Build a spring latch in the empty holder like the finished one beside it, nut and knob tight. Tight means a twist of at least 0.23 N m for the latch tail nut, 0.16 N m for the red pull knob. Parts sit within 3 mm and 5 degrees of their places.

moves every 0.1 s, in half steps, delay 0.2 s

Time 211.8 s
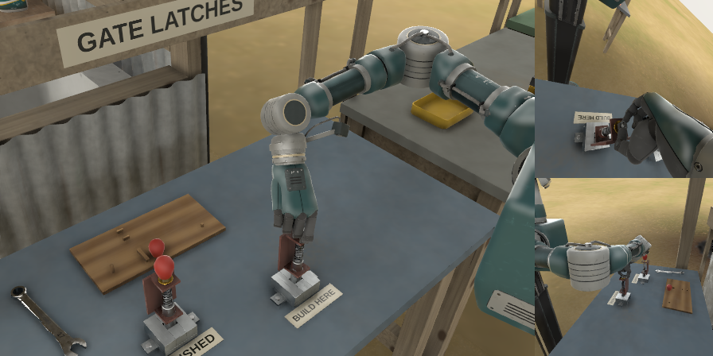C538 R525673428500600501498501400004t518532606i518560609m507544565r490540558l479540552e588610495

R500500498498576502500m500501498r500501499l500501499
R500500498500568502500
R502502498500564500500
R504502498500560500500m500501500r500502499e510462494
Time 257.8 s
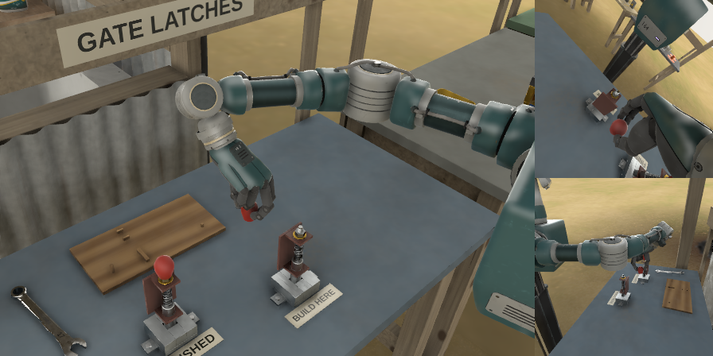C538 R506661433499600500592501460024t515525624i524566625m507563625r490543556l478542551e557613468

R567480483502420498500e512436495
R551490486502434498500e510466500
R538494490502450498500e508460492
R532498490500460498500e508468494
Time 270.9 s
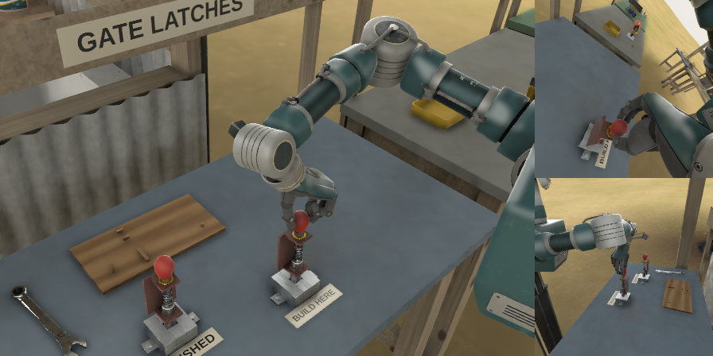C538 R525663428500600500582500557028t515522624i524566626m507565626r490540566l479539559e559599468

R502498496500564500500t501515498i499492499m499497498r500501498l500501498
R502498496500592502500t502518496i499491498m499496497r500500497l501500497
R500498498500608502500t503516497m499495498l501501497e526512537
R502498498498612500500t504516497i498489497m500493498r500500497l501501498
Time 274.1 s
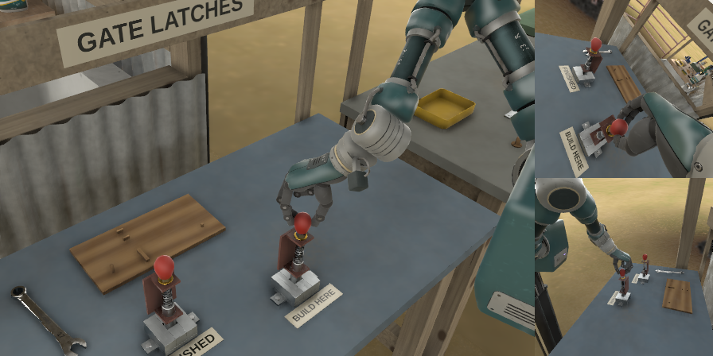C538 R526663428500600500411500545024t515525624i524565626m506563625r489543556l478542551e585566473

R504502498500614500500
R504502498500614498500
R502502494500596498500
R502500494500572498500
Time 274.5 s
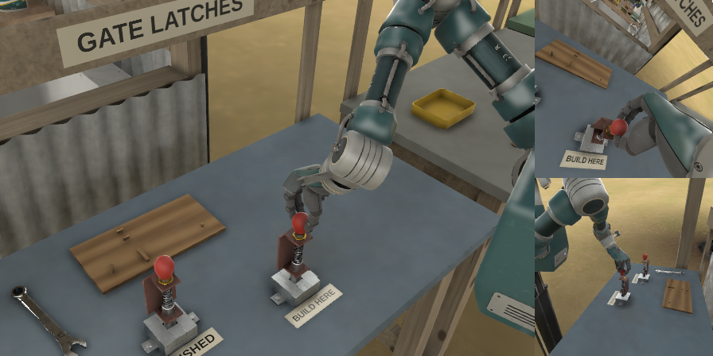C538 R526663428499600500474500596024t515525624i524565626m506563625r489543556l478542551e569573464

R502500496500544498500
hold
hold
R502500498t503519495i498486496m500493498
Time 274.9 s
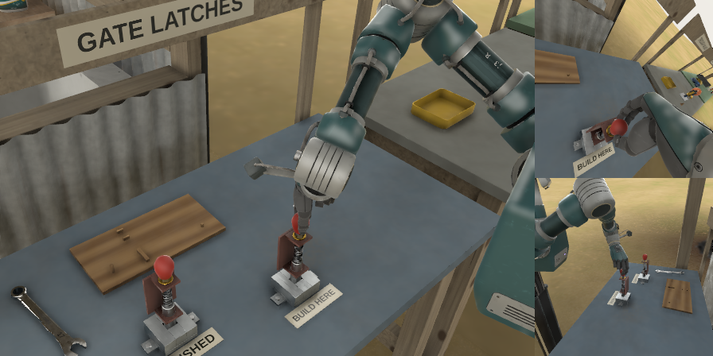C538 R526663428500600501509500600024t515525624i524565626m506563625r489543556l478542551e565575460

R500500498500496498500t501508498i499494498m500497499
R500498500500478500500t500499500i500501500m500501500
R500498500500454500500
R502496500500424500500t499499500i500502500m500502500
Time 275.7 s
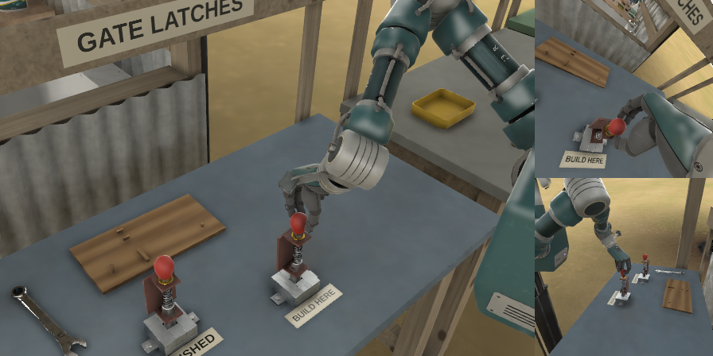C538 R526663428500600500440500580031t515522624i524569626m506567625r489543556l478542551e575573471

R500498498500388500500t500497500i499506499r500498507l501498506e590522580
R500498498498390500500r500500504l500499503e589522568
R500498498498396500500i500499500l500500503e574506543
R500500498498414502500r500500502l500500502e549490516
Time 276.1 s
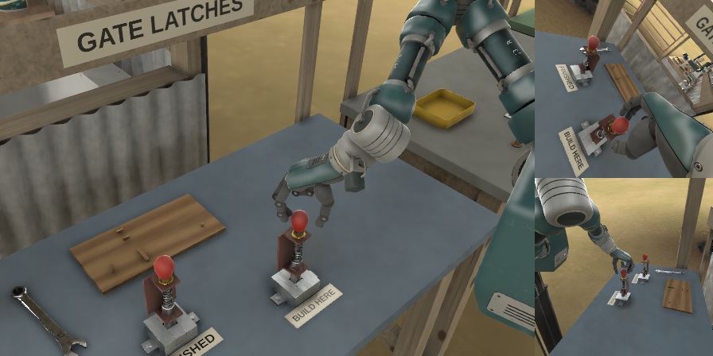C538 R526663428501600501400501510046t515516624i523578625m506576625r490541562l478539557e593576486

R498498496498436502500r500500502l501499502
R496498498500448500500r500500502l501499502
R496498498500450500500r500500502e511522518
R498498498500448502500e512570543
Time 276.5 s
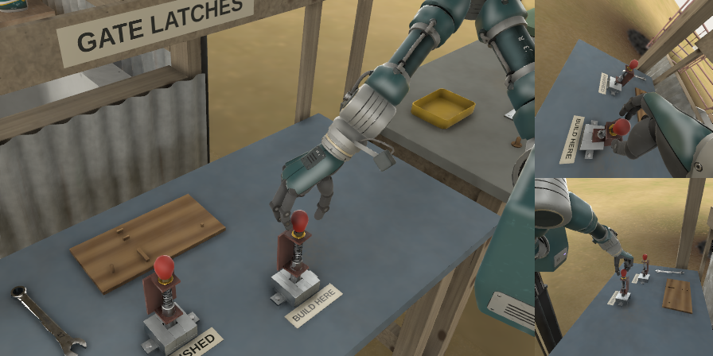C538 R526663428501600501409501458046t515516624i523577625m506576625r490541564l479539559e600573487

R502500500500442502500r500499501e509606556
R502500500500438500500e498618548
R500500496500434500500e486616533
R500500494500418500500e469620517
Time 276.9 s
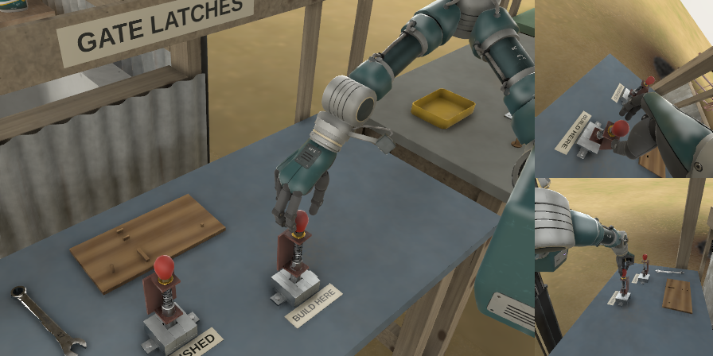C538 R525663429500600500434500425045t515516624i523577625m506576625r490540566l479539560e601592497

R502500496500400500500
R500500496500390500500
R500498494500386502500
R500500494500386502500
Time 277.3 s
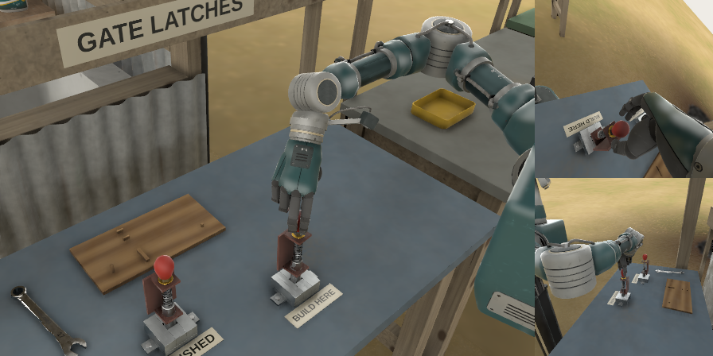C538 R525663429501600500496500400045t515516624i523577625m506576625r490540566l479539560e590611496

R502500496502386502500e415504444
R502500498504386502500e419482438
R502500496504386500500e425474433
R500502496504386500500e435462433
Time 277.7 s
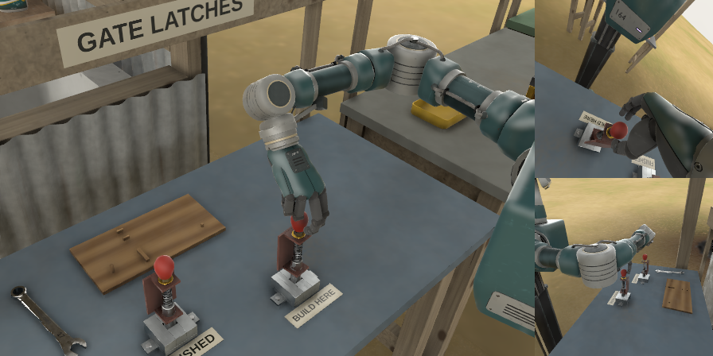C538 R525662428499600499572500430045t515516625i523577625m506576625r490540566l479539560e573613486

R500500498504386502500e447432432
R500500498504386502500e461422436
R502500498504388502500e471440445
R502500498502406500500e484454461
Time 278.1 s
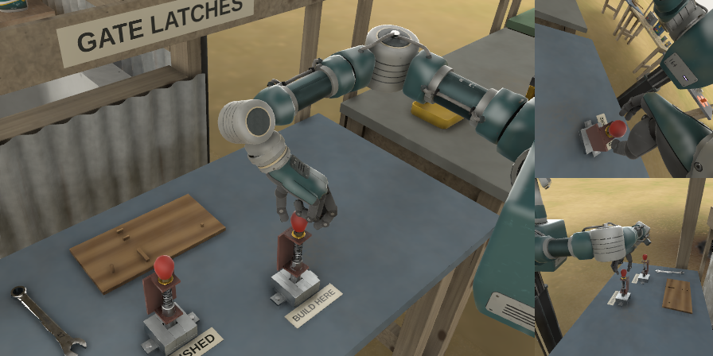C538 R525663428500600499600500507045t515516625i523577625m506576625r490540566l479539560e562601472

R502498500502432500500
R502500500502462500500
R500500498500484500500
R500500498e500494496
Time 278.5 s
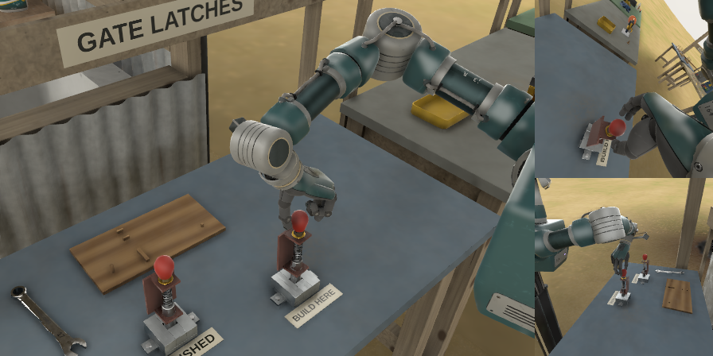C538 R526663428500600500583500556045t515516625i523577625m506576625r490540566l479539560e559595467

hold
hold
hold
Re498516506
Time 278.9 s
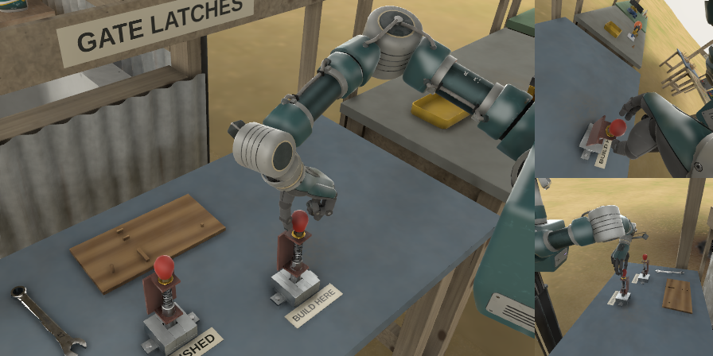C538 R525663428500600500582500558045t515516625i523577625m506576625r490540566l479539560e559594466

Re496532510
Rt500501500e496534510
R500502498t500505500i500495500m500495500
R498504498
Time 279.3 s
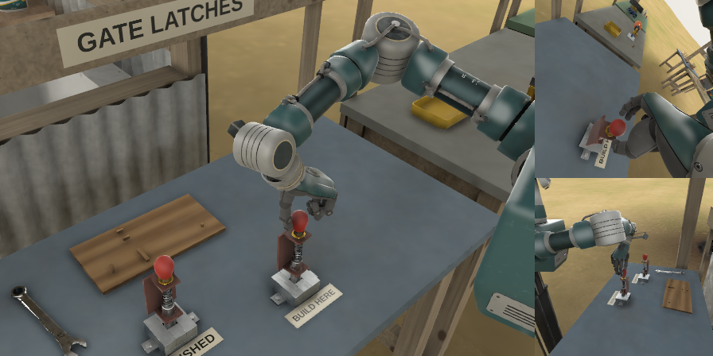C538 R525663428500600500582500557045t515516625i523577625m506576625r490540566l479539560e559599468

R498504498t500505500i500495500m500495500
Rt500505500i500495500m500495500
Rt500504500i500495500m500495500
Rt500505500i500495500m500495500
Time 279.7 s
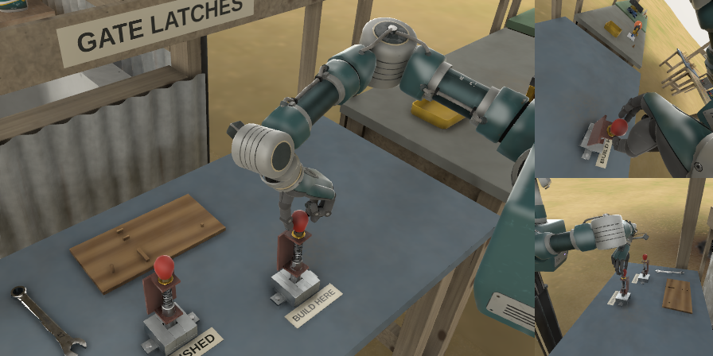C538 R525663428500600500582500557034t515522625i523571625m506570625r490540566l479539560e559600468

Rt500505500i500495500m500495500
Rt500500499i500500499m500495500
R502500496500514500500t500503499i500498499m500499499
R502500496500536500500t501511497i499495498m500497498r500500499l500501499
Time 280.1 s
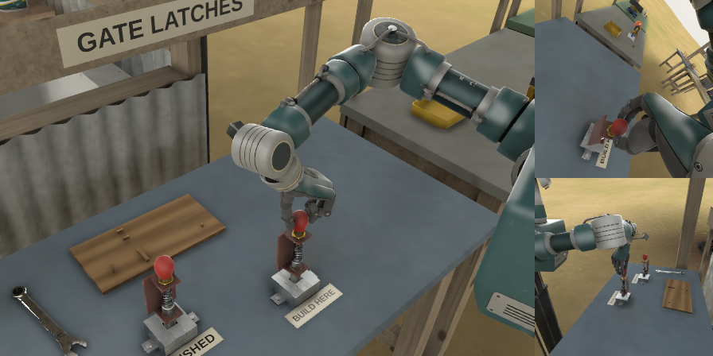C538 R525663428500600500582500557027t515524625i524568626m506565626r490540566l479539560e559600468

R502498496500566500500t502519495i499492498m500495497r500500497l501500497
R502498496500594500500t503519495i499491498m500493497e515516525
R502498498500608500500m500492497r500500497l501501497
R504498498500612500500t503519495i499490498r500500497l501501497e538504546
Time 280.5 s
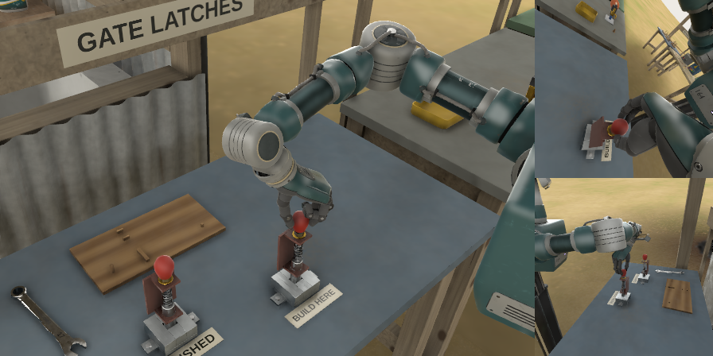C538 R525664428500600500599500516025t514526624i524567625m506566625r490540563l479539557e560603471

R504498496500612500500t503520495i498489498m499491497
R502496496500614502500r500500497l500500498e559502559
R500498498498614502500t504520495i498489497l500500498e573498565
R500498500498612502500r500501497l500500498
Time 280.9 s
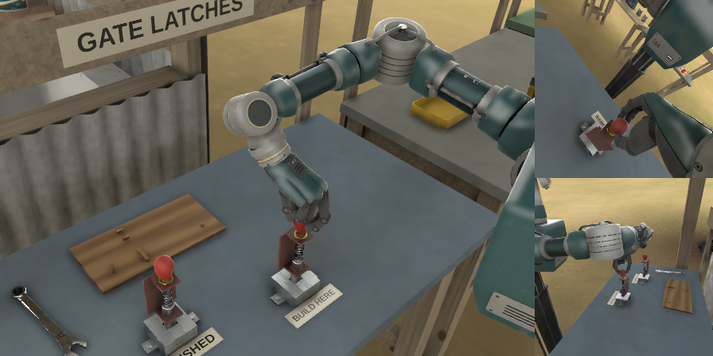C538 R525664428500600501578500438024t514527624i524567626m506565625r490540560l479540554e570604482

R500498498500612500500e583484554
R500498498500614500500r500501498l500501498
R502498498500610502500e582462534
R502498498500606502500e573440519
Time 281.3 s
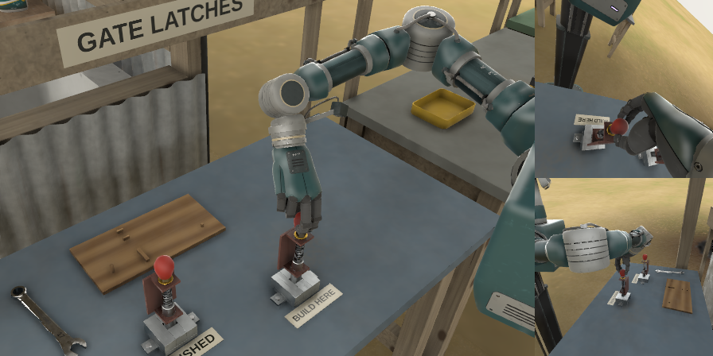C538 R525664428501600501506501400024t514527624i524567625m505565625r490541558l479540552e587600493

R502498496500596502500r500501499l500501499
R502498496500580502500e535416482
R500498494500568502500
R500500494500562502500e497376426
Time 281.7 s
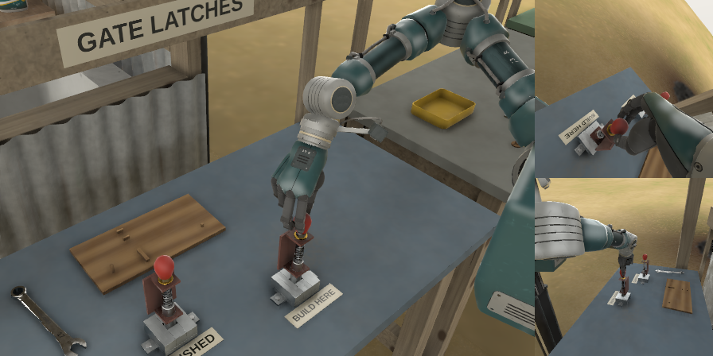C538 R525664428501600500440501420024t514527624i524567625m505565625r490542556l478542551e598585494

R502500496500550502500
R502498498500536500500e486406413
R500498498500526500500e487438429
R504502496500522498500e495478474
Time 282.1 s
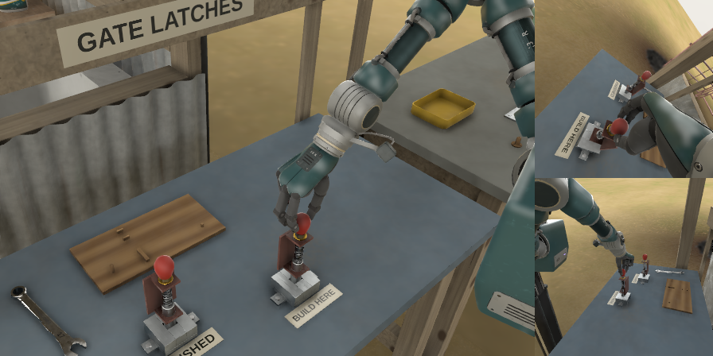C538 R525664428500600500416500446024t514527624i524567625m505565625r490542556l478542551e596561476

R504500496500524498500e505522528
R502500498500526500500
R500500500500526502500t505520494i498488497r499501500
R500500496500524502500
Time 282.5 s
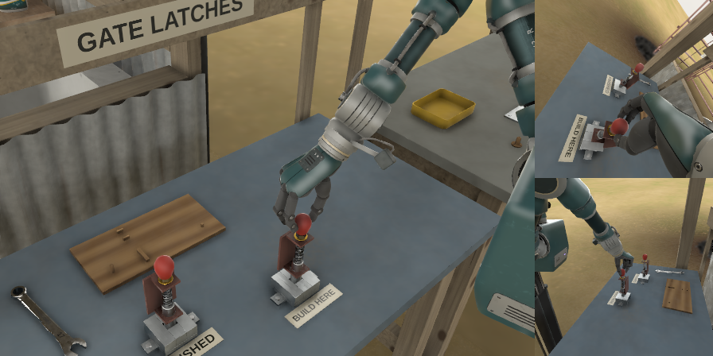C538 R526664428501600500408501462024t514527624i524567625m505565625r490542556l478542551e597562477

R500500496500524500500
R500500496500540498500
R500500496500570500500e470514495
R500500496500594500500
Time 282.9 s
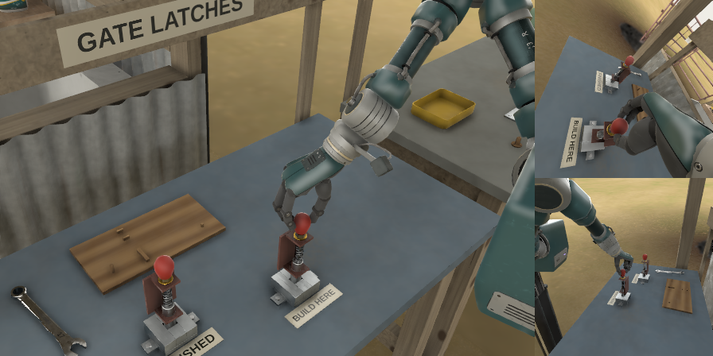C538 R526664428501600500401501483024t515527624i524568626m505565625r490543556l478542550e596567481

R500500496500606500500e427488441
R500500496502612500500
R500500496502614500500e415524448
R502502498502614500500e420552468
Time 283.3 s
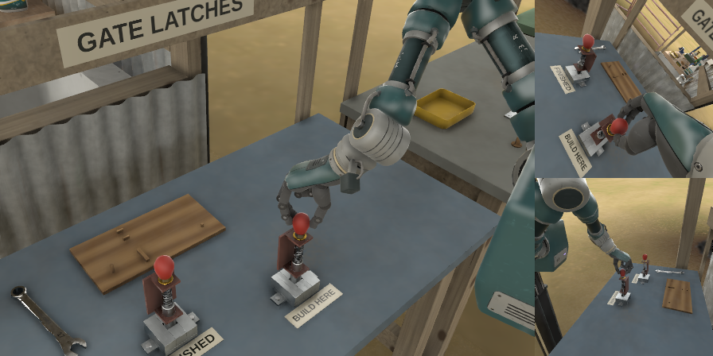C538 R525663428500600500416500554024t515527624i524567626m505564625r489543556l478542550e582566471

R502502500500614498500
R502500498500608498500
R502500494502586498500
R502500494502558498500
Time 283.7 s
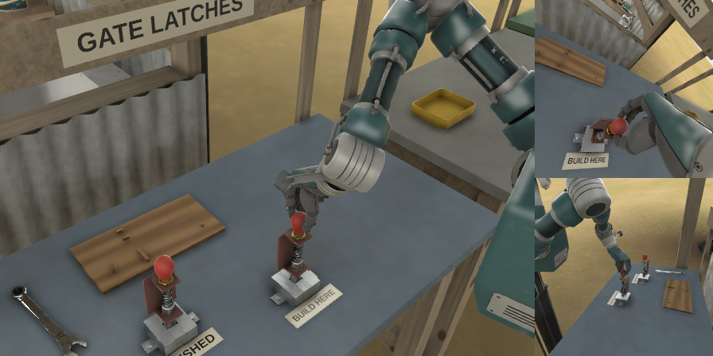C538 R525663428499600500482500598024t515527624i524568626m505564625r489543556l478542550e568574463

R502500496500528500500
hold
R502500500500502500500
R502500498
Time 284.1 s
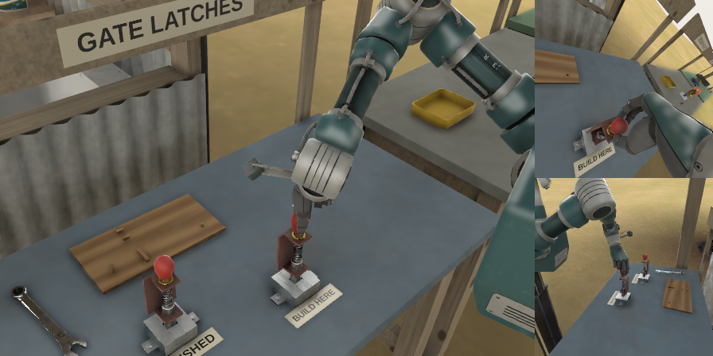C538 R525663428500600500509500600024t515527624i524568626m505564625r489543556l478542550e565576460

hold
Rt502513497i498492498m501495498
R500500498t500503500i500498500m500499500
R500498498500492500500t500499500i500501500m500501500
R500498500500472500500t500499500i500501500m499501500
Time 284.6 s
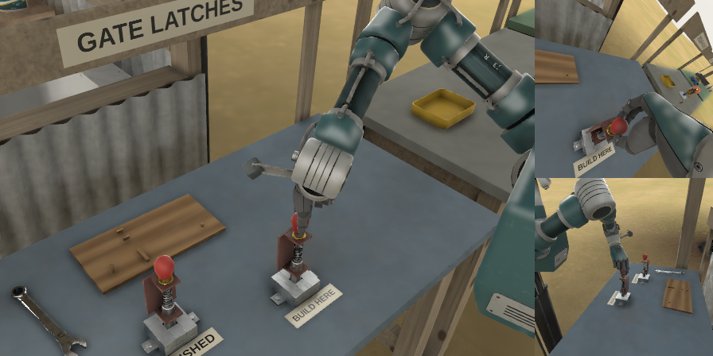C538 R525663428500600500509500600025t515526625i524568626m506565625r489543556l478542550e565576460

R500498500500448500500t500499500i500502500m500502500e521486519
R500496500500420500500t500498500i500502500m500503500
R500496500500398500500t500494500i500506500m500507500r500499502l500499501e553486554
R500498500500388500500t500492499i499507499m500509500r500498504l501498505
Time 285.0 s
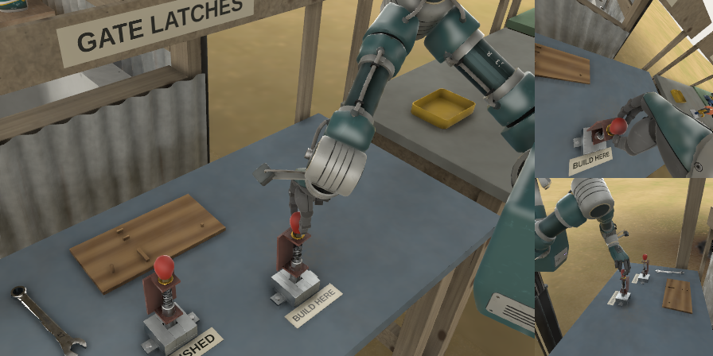C538 R525663428500600500473500596030t515524625i525571626m505567625r489543556l478542550e569574465

R500498500500388500500m501508500r500499503l500499504e578506578
R500498500500388502500t500497500r500499506l501498504
R500498498500388502500l501499504e590522578
R500500498498392500500i500499500r500499505l501499504
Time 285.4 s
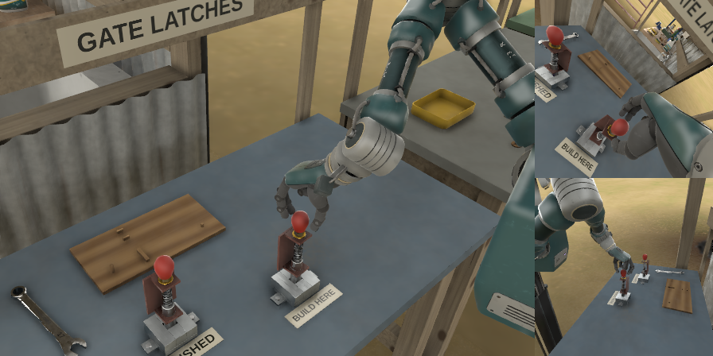C538 R525663429501600500411500545045t515517624i524577625m506577625r490541561l478540555e585575480

R500500496498398500500i500499500r500500502e568500535
R498500498498418502500r500500502
R498496496500438502500l500500501e524482499
R498498498500448500500
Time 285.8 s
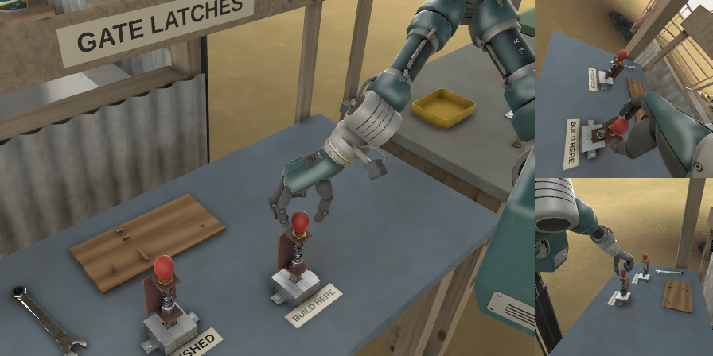C538 R525663429500600500403501474045t515517625i524577625m506577625r490540565l479539559e598575488

R498498498500450500500e509526520
R498498498500448502500e510578548
R500500500500442502500e507612556
R500500500500438500500e498618546
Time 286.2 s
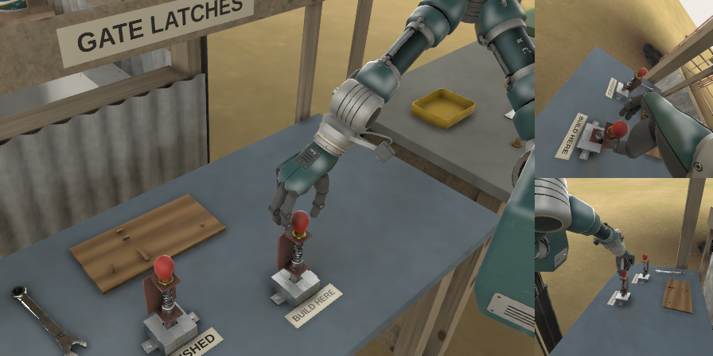C538 R525663428500600501420501440045t515517625i524577625m506577625r490540566l478539559e600581492

R500500496500432500500e483616529
R500500494500414500500e463620512
R502500496500396500500
R500500496500388500500
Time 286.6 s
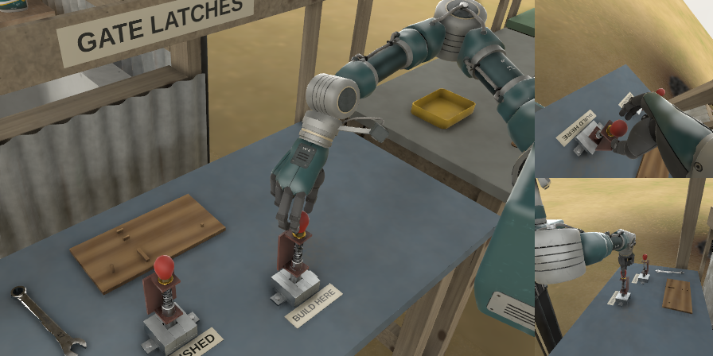C538 R525663429500600501461501408045t515517625i524577625m506577625r490540566l478539559e597606499

R500498496500386502500
R502500494500386502500e416514450
R502500496502386502500e417490442
R500500496504386500500e421480436
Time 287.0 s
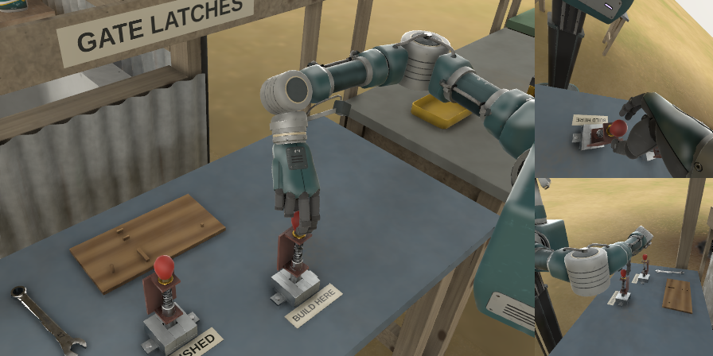C538 R525663429500600499541499409045t515517625i524577625m506577625r490540566l478539559e580615491

R500500496504386500500e427480433
R500500496504386502500e439460435
R502500498504386502500e453424434
R502500500504386502500e463428440
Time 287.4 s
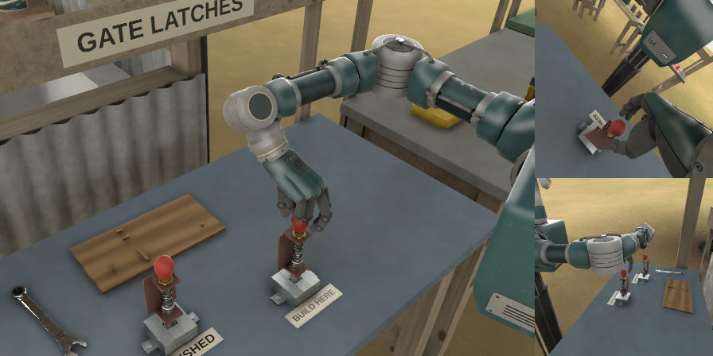C538 R525663428500600498595500470045t515517625i524577625m506577625r490540566l478539559e565610478

R502500498504392502500e474446449
R502500498502412500500e486454463
R502500500502436500500
R500500500500466500500
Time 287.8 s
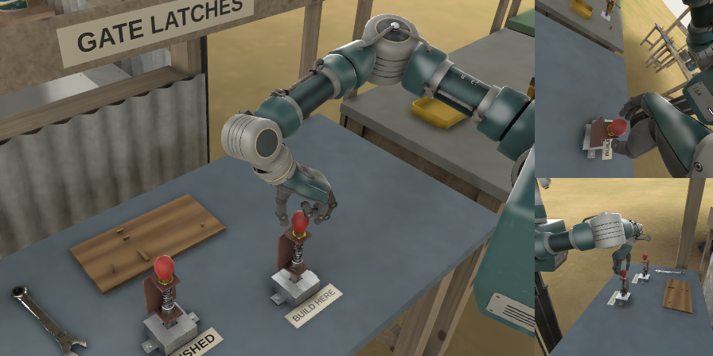C538 R525663428500600500590500544045t515517625i524577625m506577625r490540566l478539559e560596468

R500500498500488500500
hold
hold
hold
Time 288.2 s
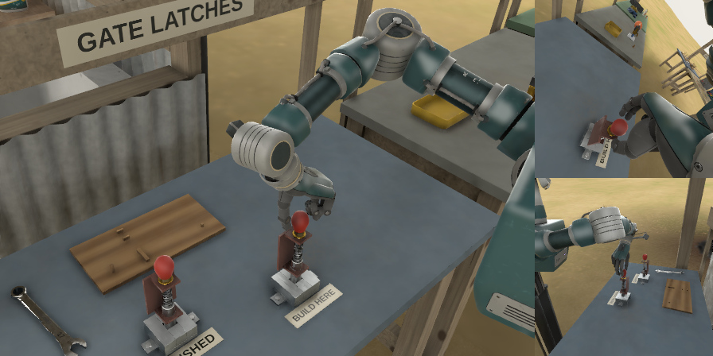C538 R525663429500600500582500558045t515517625i524577625m506577625r490540566l478539559e559595467

Re498514504
Re498528510
Rt500502500i500499500m500498500e498530510
R502502498t500505500i500496500m500495500
R504504498t500506500i500496500
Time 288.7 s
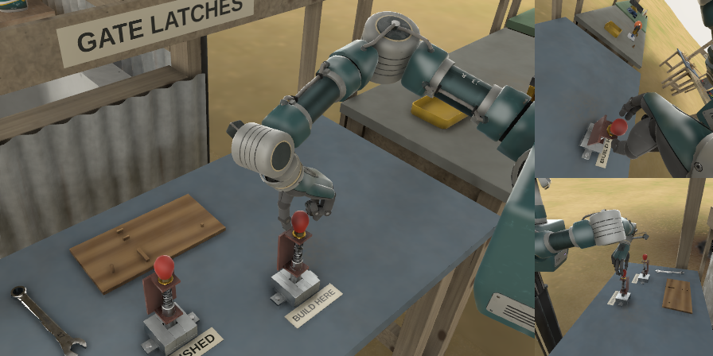C538 R525663428500600500582500558045t515517625i524577625m506577625r490540566l478539559e559599468

Ri500496500m500495500
Rt500505500i500496500m500495500
Rt500505500i500496500m500495500
Rt500505500i500496500m500495500
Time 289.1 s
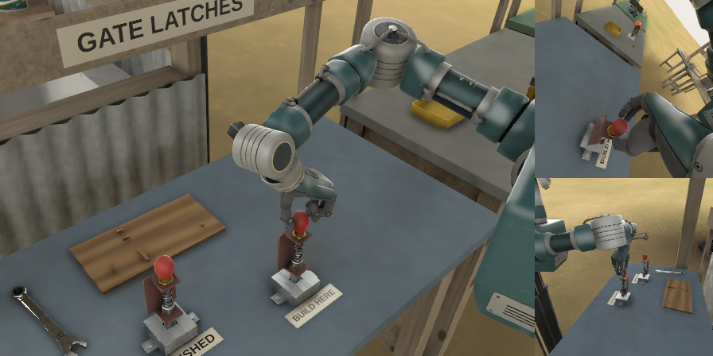C538 R525664429500600500582500557034t515522625i524572625m506571625r490540566l478539559e559600468

Rt500505500i500496500m500495500
R502500496500502500500t500502499i500499500m500499500
R502500496500518500500t500510497i500497499m500497498r500500499l501501499
R502500496500542500500t501518495i499494498m500494497r500500497l501500497
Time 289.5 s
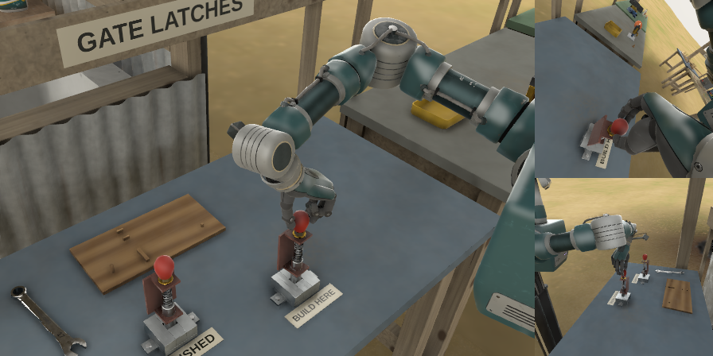C538 R525663429500600500582500557027t515525625i524569625m506566626r490540566l478539559e559600468

R500500496500572500500t502521494i499491498m500491497
R500498496500596500500m499491497r500500497l501500497e515516525
R502498496500608500500i499490498m499490497r500500497l501501497e528508537
R502498498500612500500t504519494
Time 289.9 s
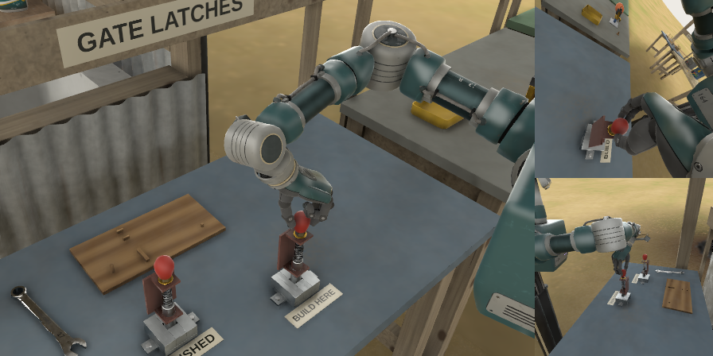C538 R525664428500600500598500522025t514528624i524569625m507567625r490540563l479539557e561603472

R502498498500614500500r500500497l500500498e551502556
R502498498500614500500r500501497l500500498
R502498498500612502500e575496565
R502498498498612502500e581490560
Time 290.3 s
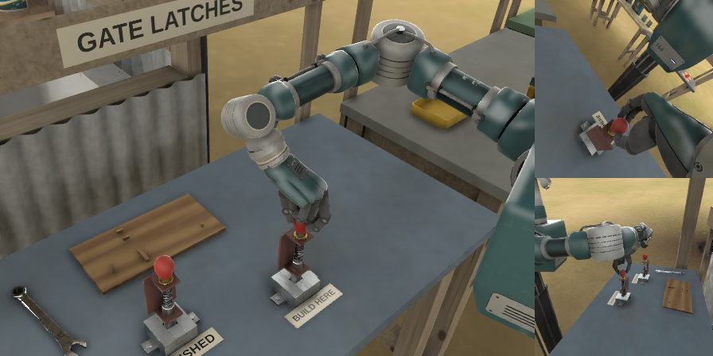C538 R525664428501600501582500443024t515528624i524568625m506566625r490540560l479540554e571604483

R500498498498614502500i498490497r500501498l500501499
R500498498500614502500e588470546
R502498498500610502500
R502498496500604502500r500501499l500501499e569438515
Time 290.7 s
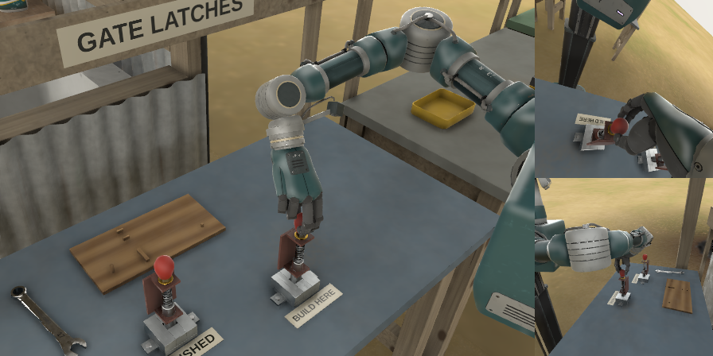C538 R525664428501600500512500401024t515528624i524569625m506566625r490542558l479540552e588600494

R502498496500592502500
R502498496500576502500e529412477
R500498494500566500500
R500498494500560500500
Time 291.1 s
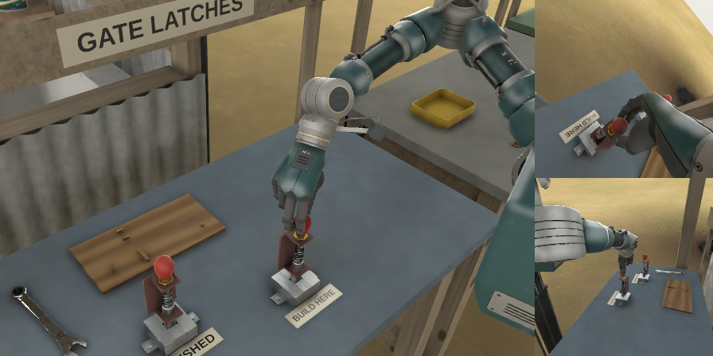C538 R525664428500600500444500417024t515528624i524569625m506566625r490543556l478541551e599584493

R500498496500546500500e486382407
R500498498500534500500e484408411
R500498498500526500500e487440431
R506500496500522498500e497484482
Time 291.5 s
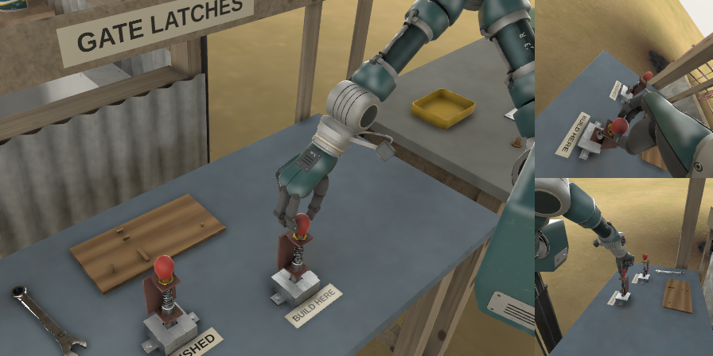C538 R525664428500600500417500445024t515528624i524569625m506566625r490543556l478541551e596561475

R504500498500524500500e510526534
R502500498500524502500
R500498498500524502500
R500498496500524500500
